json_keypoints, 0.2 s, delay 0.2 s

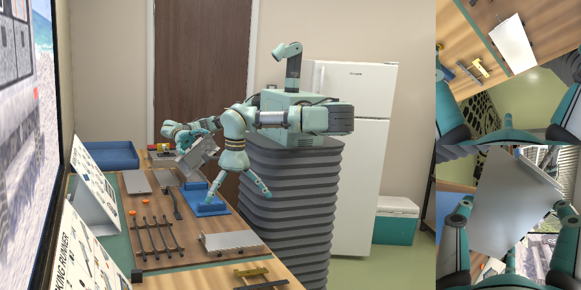R 409 -59 217, -33 93 -18, 54 34 77, 136, tips 0 -71 151, 66 45 145, -63 45 145. L 431 412 191, 0 0 -100, 0 -100 0, 142, tips 0 109 127, 95 -55 129, -96 -55 129. Base. Camera 831 1426 611, -31 -92 -23, -95 31 4
{"right": {"points": [448.0, -170.6, 238.8, 366.7, -86.2, 156.6, 450.5, -32.7, 276.9], "thumb": [0.0, -71.0, 151.0], "index": [65.9, 45.1, 144.8], "middle": [-62.7, 45.0, 144.8]}, "left": {"points": [431.0, 412.5, 311.0, 431.2, 331.3, 191.1, 430.6, 493.4, 190.9], "thumb": [0.0, 109.1, 127.3], "index": [95.5, -55.3, 128.7], "middle": [-95.5, -55.3, 128.7]}, "base": [0.0, 0.0, 0.000]}

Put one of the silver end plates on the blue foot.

{"right": {"points": [432.7, -224.6, 213.1, 347.6, -117.9, 185.7, 479.9, -94.6, 228.8], "thumb": [0.0, -48.6, 154.2], "index": [64.8, 35.2, 146.8], "middle": [-60.8, 33.6, 147.0]}, "left": {"points": [430.9, 412.4, 310.8, 431.0, 331.1, 190.9, 430.4, 493.2, 190.6], "thumb": [0.0, 109.0, 127.3], "index": [95.7, -55.3, 128.6], "middle": [-95.7, -55.3, 128.6]}, "base": [0.0, -0.2, 0.000]}
